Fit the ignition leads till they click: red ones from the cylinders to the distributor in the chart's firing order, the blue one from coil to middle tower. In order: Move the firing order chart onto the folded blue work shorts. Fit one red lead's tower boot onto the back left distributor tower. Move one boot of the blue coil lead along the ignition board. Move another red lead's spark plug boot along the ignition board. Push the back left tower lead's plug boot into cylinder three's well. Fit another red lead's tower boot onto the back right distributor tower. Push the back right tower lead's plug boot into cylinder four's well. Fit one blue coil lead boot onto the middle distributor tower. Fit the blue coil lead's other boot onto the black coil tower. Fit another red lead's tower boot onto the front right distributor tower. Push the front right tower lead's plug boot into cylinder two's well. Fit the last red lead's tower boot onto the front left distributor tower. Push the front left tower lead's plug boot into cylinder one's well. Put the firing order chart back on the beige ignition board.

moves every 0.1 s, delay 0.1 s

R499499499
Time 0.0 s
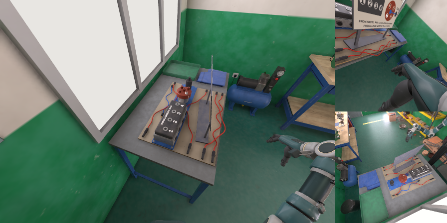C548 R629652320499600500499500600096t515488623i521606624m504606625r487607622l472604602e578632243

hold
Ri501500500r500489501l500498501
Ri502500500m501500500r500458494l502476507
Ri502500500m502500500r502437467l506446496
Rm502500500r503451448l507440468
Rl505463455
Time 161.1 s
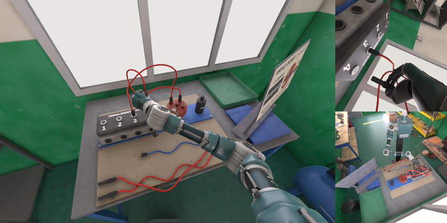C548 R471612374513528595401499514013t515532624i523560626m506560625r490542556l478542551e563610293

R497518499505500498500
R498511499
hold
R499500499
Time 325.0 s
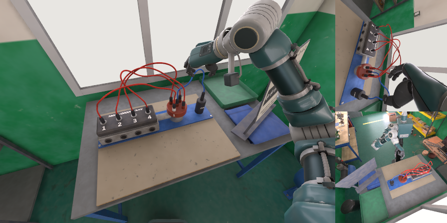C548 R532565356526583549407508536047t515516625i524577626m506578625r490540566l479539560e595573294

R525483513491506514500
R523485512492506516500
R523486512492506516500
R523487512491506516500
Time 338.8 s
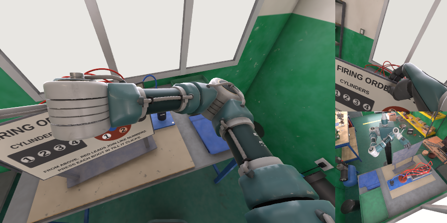C548 R434565309454587517460463584000t514541623i523557625m504554626r490543556l478541551e535564316

R502499483
R502499483e497491500
R502500484e500486501
R502501485e501485501
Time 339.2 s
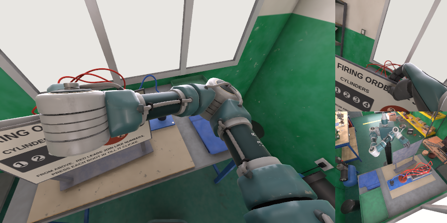C548 R435566303454587517460463584000t514541623i522557625m505554626r490543556l478541551e533563316

R501503490e500493500
R501505494e501502500
R500506497e501506500
R500508499e503506500
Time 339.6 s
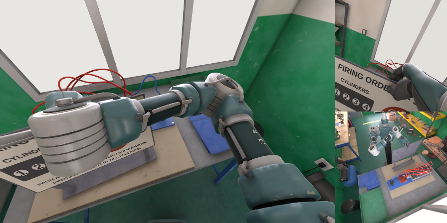C548 R435568300454587517460462584000t514541623i522558625m505553626r490543556l478541551e533560316

R498506504e505504500
R497507509t499524488i498486494e507503500
R496507513
R496506515
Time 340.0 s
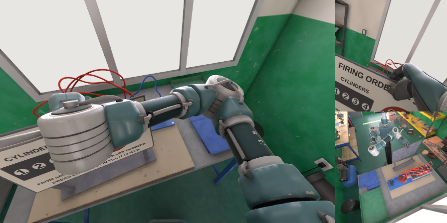C548 R435570302453587517460462583000t514542623i522559625m505554626r490543556l478541551e534562316

R497506516
R498506515
R501505509500501499500
R503504504
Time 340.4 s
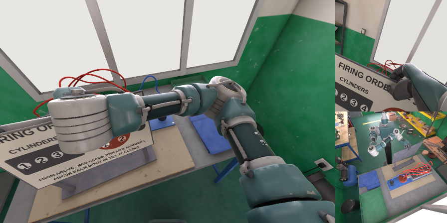C548 R433571308453587517460462583000t515542623i522559625m505554626r490543556l478541551e537563316

Rt497523489i499484494m500482489
hold
R503506501t497517493i499488496m500486492
R501505503t498506498i498496499m499495498
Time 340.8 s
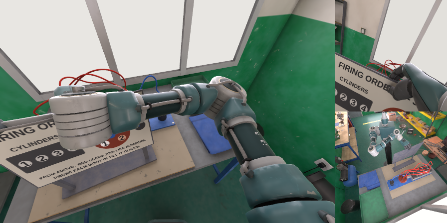C548 R433571309454587517460463584000t516542623i524559625m506554626r490543556l478541551e537563316

R500505505t499500500i499500500m499500500
R499504507t499499500i499501500m499501500
R499503507t499498499i499501499m499501499
R499502506t498498499i499501499m499502499
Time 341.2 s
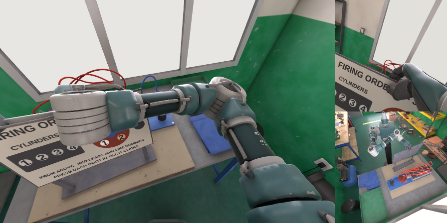C548 R432571311454587517460463584004t516541623i524562626m505556627r490543556l478541551e536563316

R499501505t499493500i499504499m500507499r500499501l500499501
R498497504t499485501i500510500m501513500l501498503
R498492504t499477501i501515500m501516500r500498506l501498505
R498482502t499473500i501517501m501517500r500499504e500487501
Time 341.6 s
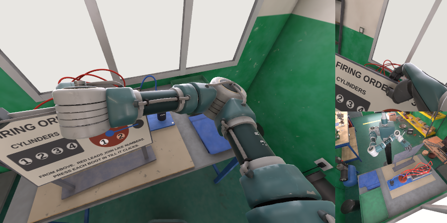C548 R431570313454587517460463584024t515529624i522570625m505566625r490542557l478540553e536562316

R499473500t500486500i501510500
R501468498500500500500t500497500i500503500m501506500r500498503l500500502
R506468498i500498500r500498503
R516471498r500499503l500500502
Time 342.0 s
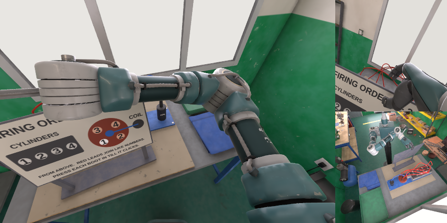C548 R431560314454587517460463584055t515511624i523582625m506580625r490540561l479539556e535556316

R528473499r500500502
R536476498l500500502e529489499
R539480497r500501501e532492498
R532485497r500501501e530495498
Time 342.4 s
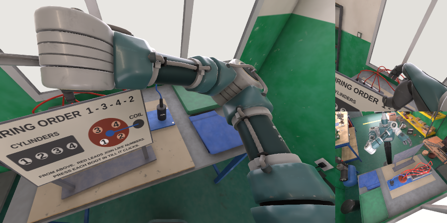C548 R443548314454587517460463584052t515513624i523580626m506580625r490539565l478539559e546550316

R522489497r500501501e524492497
R510494498l501500500e514491497
R502498498
hold
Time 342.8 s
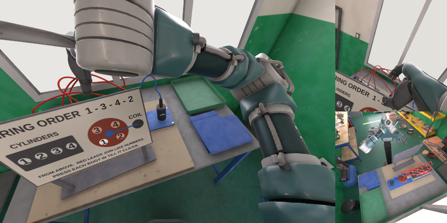C548 R452544313454587517460463584052t515513624i523580626m506580625r490540566l478539559e552547315

hold
hold
hold
R499500499
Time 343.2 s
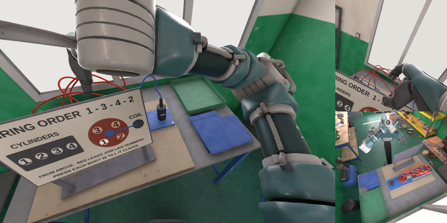C548 R452544313454587517460463584052t515513624i523580626m506580625r490540566l479539559e553547315

hold
hold
hold
hold
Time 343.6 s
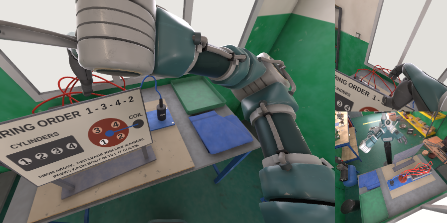C548 R452544313454587517460463584052t515513624i523580626m506580625r490540566l479539559e553547315

hold
hold
hold
hold
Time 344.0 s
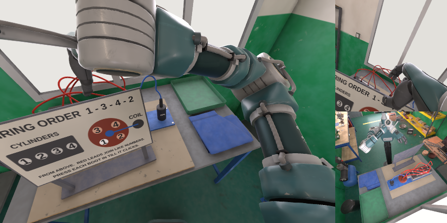C548 R452544313454587517460463584052t515513624i523580626m506580625r490540566l479539559e553547315

done
